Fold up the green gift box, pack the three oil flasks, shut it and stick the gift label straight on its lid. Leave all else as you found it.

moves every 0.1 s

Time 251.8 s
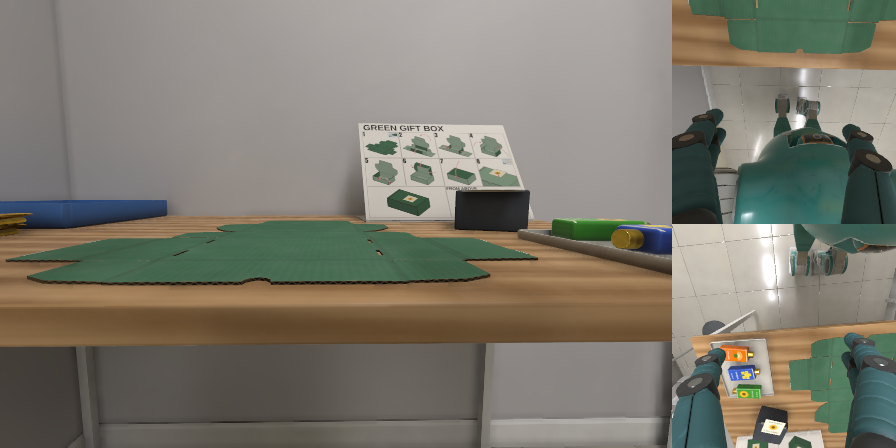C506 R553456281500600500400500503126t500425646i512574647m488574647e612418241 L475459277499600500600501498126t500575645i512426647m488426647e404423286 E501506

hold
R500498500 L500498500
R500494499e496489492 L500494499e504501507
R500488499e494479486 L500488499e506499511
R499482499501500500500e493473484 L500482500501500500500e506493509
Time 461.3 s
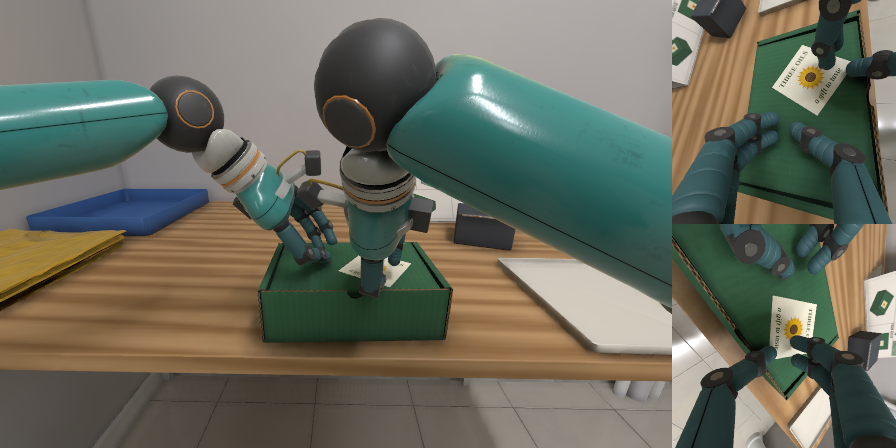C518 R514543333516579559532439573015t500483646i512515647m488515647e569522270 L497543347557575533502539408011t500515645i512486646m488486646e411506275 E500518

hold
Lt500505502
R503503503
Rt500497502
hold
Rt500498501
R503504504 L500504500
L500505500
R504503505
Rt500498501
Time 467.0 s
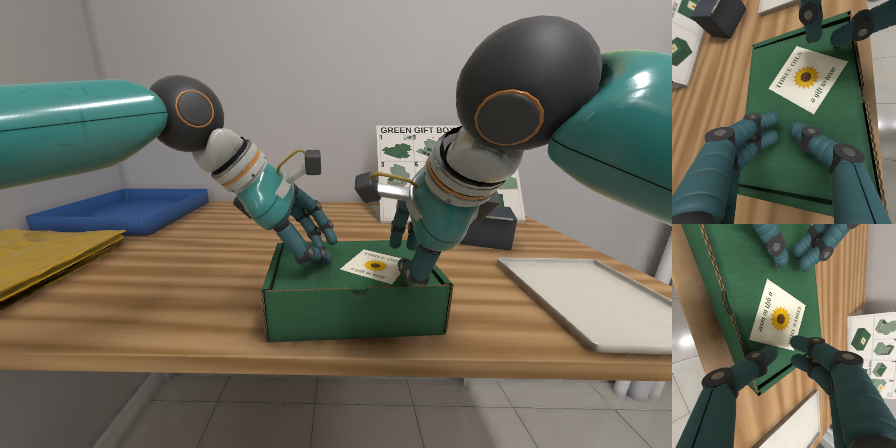C518 R522539337489574567506433574014t500484646i512515647m488515647e591521264 L497542347557575533502539408011t500515646i512486646m488486646e411506275 E500518

R508499504503481500500
R506500505502480499500
R505500506502480499500
R504500507502480498500
R504501507501481497500
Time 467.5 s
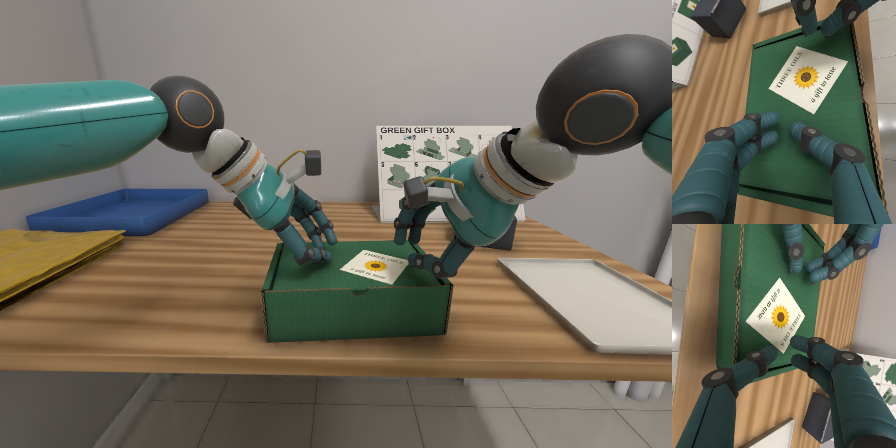C518 R525539339467571562478430568014t500484646i512515647m488515647e603515260 L497543347557575533502539408011t500515645i512486646m488486646e411506275 E500518

R503500507501481497500
R502501507501481497500
R502501507501481497500
R503502506500483498500
R503502506501484498500
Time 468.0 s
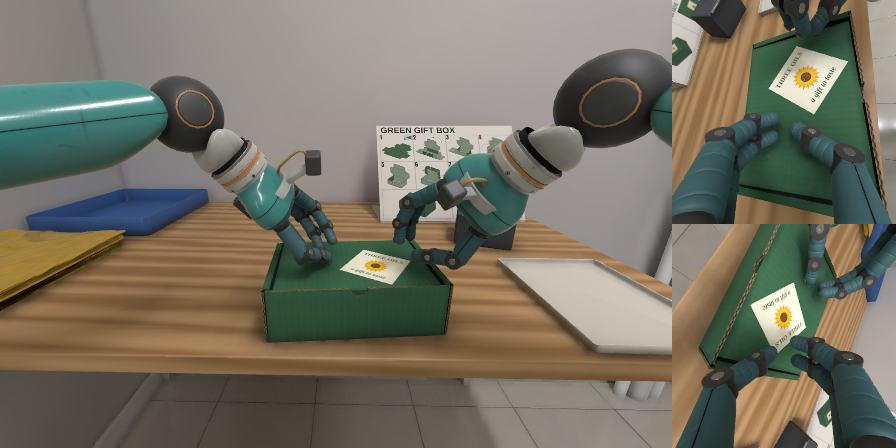C518 R527540342452573549453432555014t500484646i512515647m488515647e607508261 L497543347557575533502539408011t500515645i512486646m488486646e411506275 E500518

R502503506501485498500
R501504506501486498500
R501504504501489498500
R501504503500491498500
R500502502500494499500
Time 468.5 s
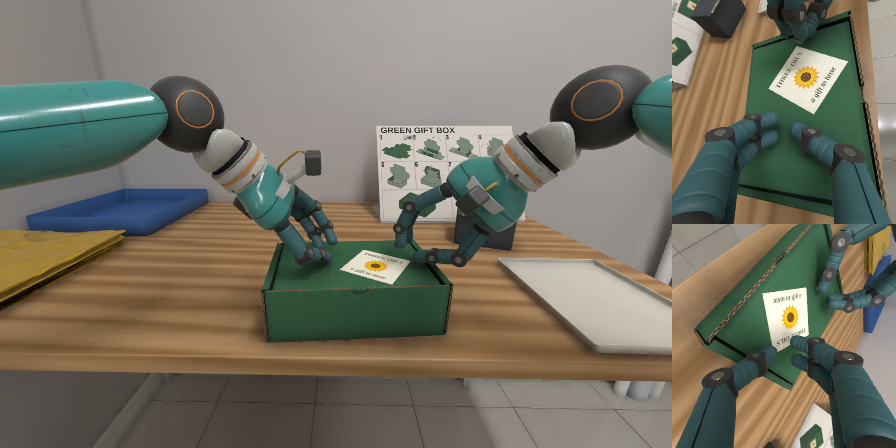C518 R527541344444574537439433542014t500484646i512515647m488515647e605506264 L497543347557575533502539408011t500515645i512486646m488486646e411506275 E500518

R500501502
hold
Lt500504501
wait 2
R499502502500499500500
R498502503500498500500
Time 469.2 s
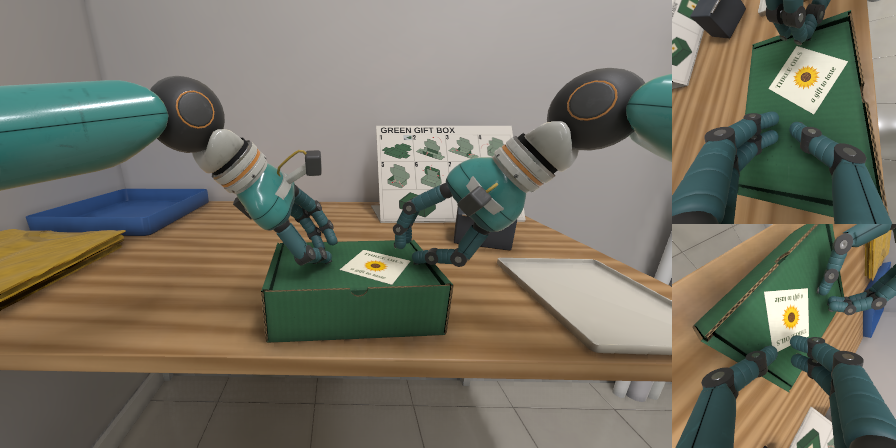C518 R527542345443574536438433540014t500484646i512515647m488515647e604506264 L497543347557575533502539408011t500515645i512486646m488486646e411506275 E500518

R498502503
R498502502
hold
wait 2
R500501500
R500502500 Lt500504502
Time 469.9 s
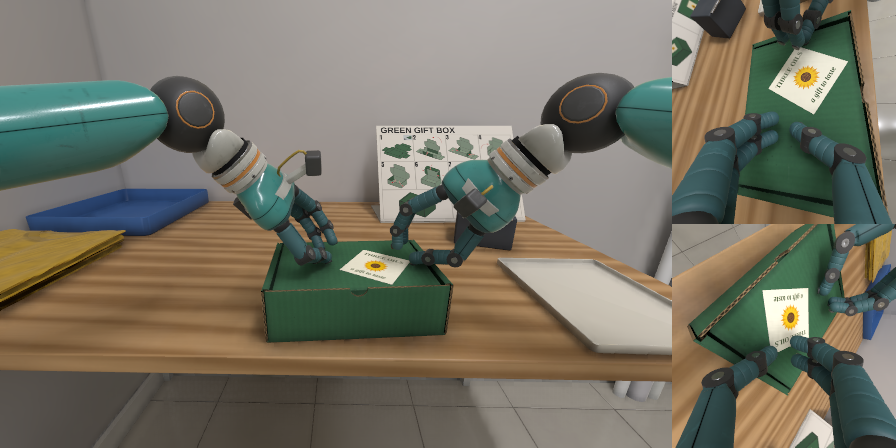C518 R526543346443574535437433539014t500484646i512515647m488515647e603507265 L497543347557575533502539408011t500515645i512486646m488486646e411506275 E500518

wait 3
R500501501
hold
hold
R500501500
Rt500499500
R500502501
hold
hold
Rt500498501
hold
R499501501t500497501
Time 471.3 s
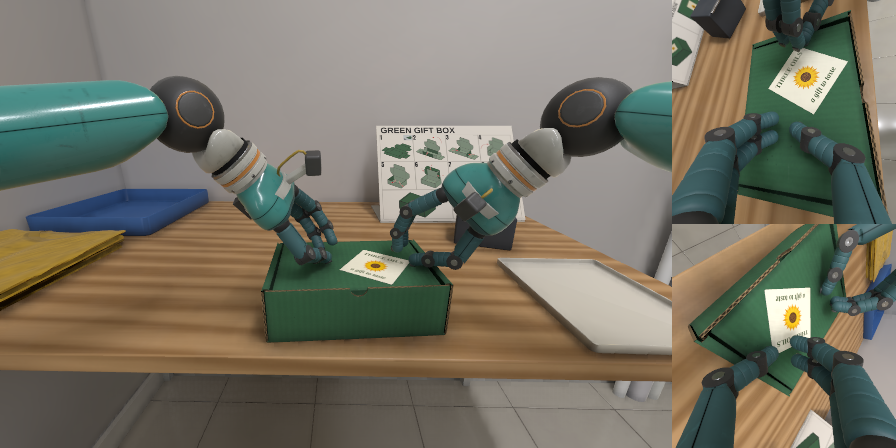C518 R527543346443574535437433539013t500485645i512515647m488515647e603507265 L497543347557575533502539408011t500515645i512486646m488486646e411506275 E500518

R498501501
R497501502
R497501502t500497501
Rt500497501
hold
Rt500497501
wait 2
R499501501 Lt500505501
R498502501
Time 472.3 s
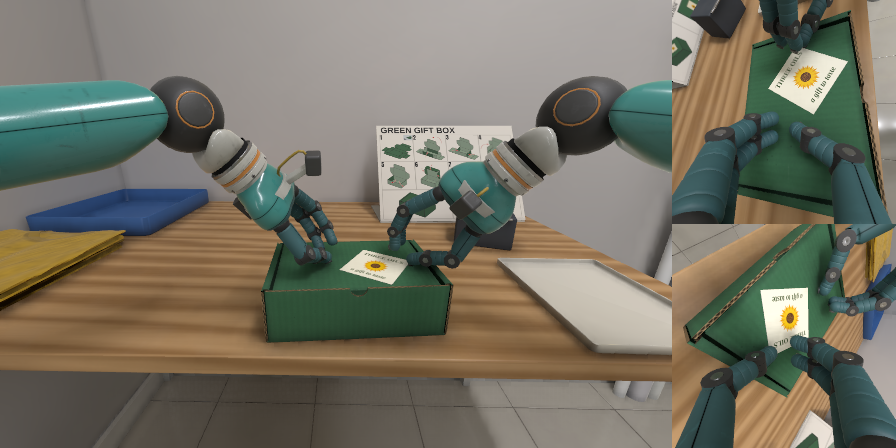C518 R526543346443574535437433539014t500484645i512515647m488515647e602507265 L497543347557575533502539408011t500515645i512486646m488486646e411506275 E500518

hold
Rt500497502
hold
R499502501
Rt500497501
R498502501
R498501501
hold
R498501501
Lt500504502
R498501501t500499501
hold
R498501501
R497501502t500501500
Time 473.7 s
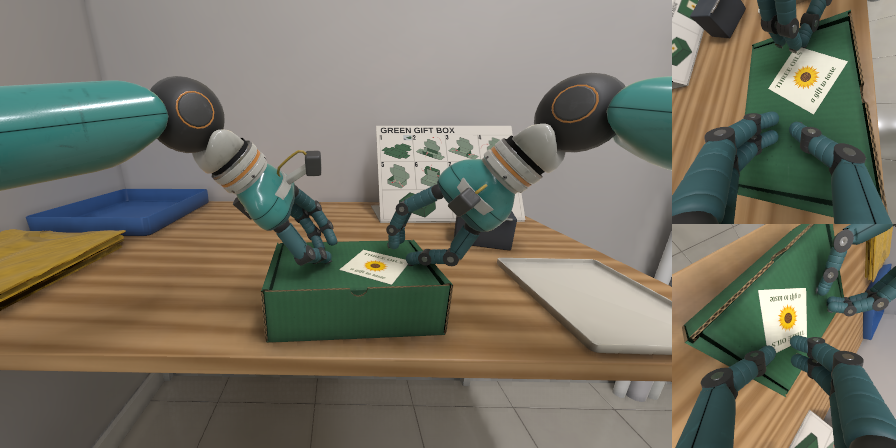C518 R525542347443574535437433539016t500482646i512515647m488515647e602506266 L497543347557575533502539408011t500515645i512486646m488486646e411506275 E500518

hold
Rt500501499
R497500501t500502499 L500504500t500505502
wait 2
Rt500503499 L500505500
Rt500504499 L500506500
hold
L500507500
Rt500505499
R497500502
Rt500506498
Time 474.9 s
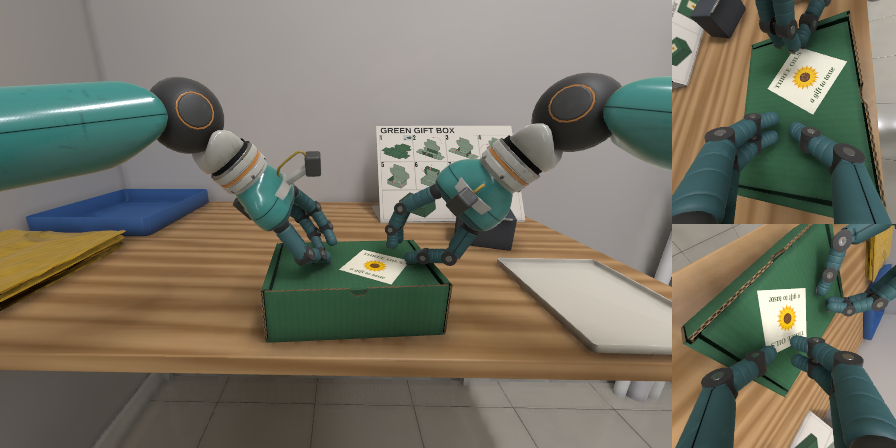C518 R525542347443574535437433539013t500485646i512515647m488515647e602506266 L497543347557575533502539408010t500514645i512486646m488486646e411506275 E500518

R497500502t500503499 Lt500506502
Rt500499500
R500499501t500497501
R499499501
hold
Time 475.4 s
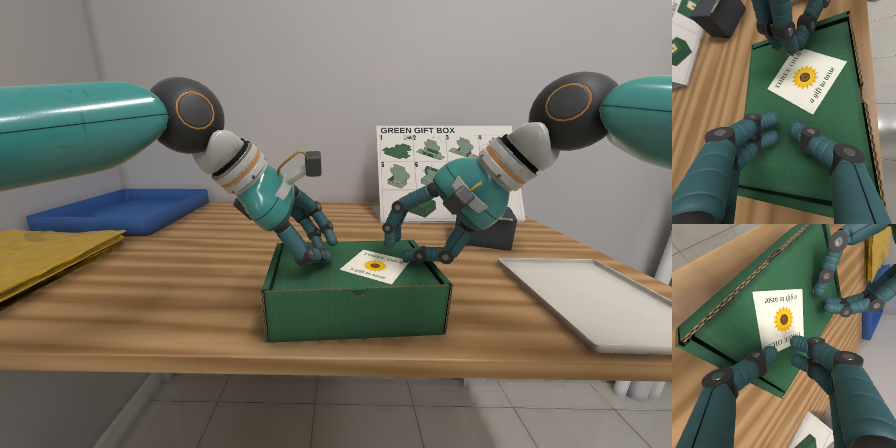C518 R524542347443574535437433539014t500484646i512515647m488515647e601506267 L497543347557575533502539408010t500514645i512486646m488486646e411506275 E500518

hold
R500500501 Lt500507502
hold
Lt500507503
hold
Lt500507503
R499501500
R498499494501500501500 L500506500
R497498488502500502500 L500505500
R497498483502500503500
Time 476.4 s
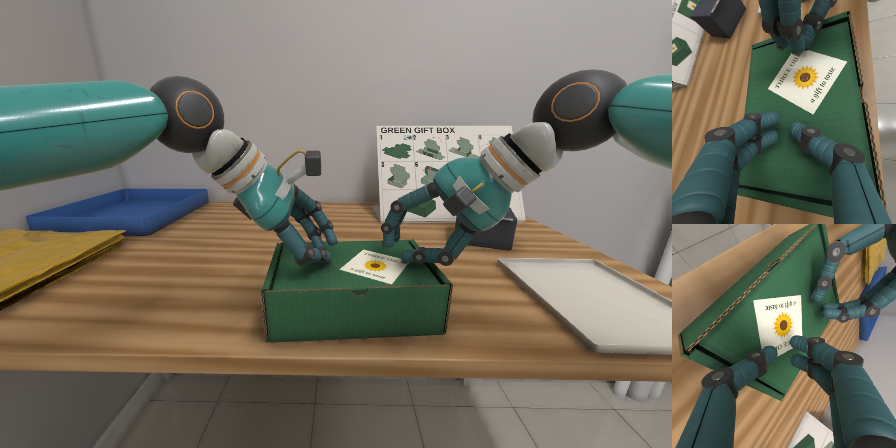C518 R523541344442573536438431538014t500484646i512515647m488515647e603507265 L497543347557575533502539408011t500514645i512486646m488486646e411506275 E500518

R496499481502500504500e513504487 L500505500
R495501480502500504500
R495502481502500504500
R496504484502499504500
R497504488
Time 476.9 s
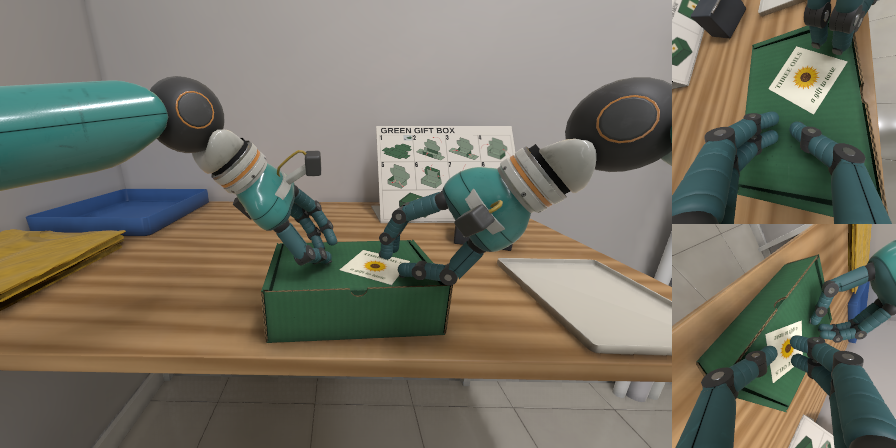C518 R520541334437567539443426535014t500484646i512515647m488515647e609511258 L497543347557575533502539408011t500515646i512486646m488486646e411506275 E500518

R498503493500500502500
hold
R500501500
hold
Lt500506501
hold
R500500500500500499500
